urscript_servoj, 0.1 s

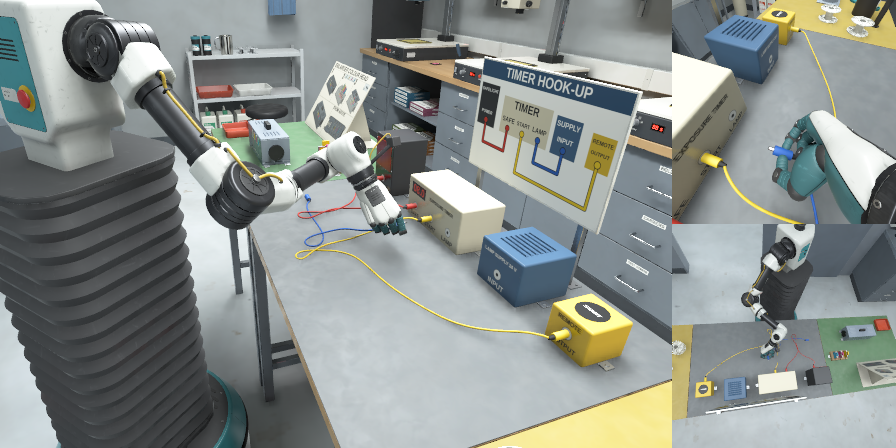R joints -6 47 97 12 -90 147, 364 -594 49, 49 -15 -86, -62 -76 -22, 2, tips 19 34 106, 19 56 107, 7 45 62, -10 43 55, -22 42 50. Torso joints 415. Base. Camera -550 -957 567, 77 45 -46, 51 -86 1
servoj([-0.1096, 0.8268, 1.6844, 0.2028, -1.5651, 2.5677])
rq_move(251)
set_thumb([0.019, 0.034, 0.106])
set_index([0.019, 0.056, 0.107])
set_middle([0.007, 0.045, 0.062])
set_ring([-0.010, 0.043, 0.055])
set_little([-0.022, 0.042, 0.050])
set_torso([0.415])
set_base([0.000, 0.000, 0.0000])

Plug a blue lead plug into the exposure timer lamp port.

servoj([-0.1302, 0.9869, 1.5505, 0.5334, -1.3467, 2.5563])
rq_move(255)
set_thumb([0.021, 0.054, 0.093])
set_index([0.023, 0.038, 0.095])
set_ring([-0.010, 0.043, 0.056])
set_base([0.000, 0.000, -0.0003])
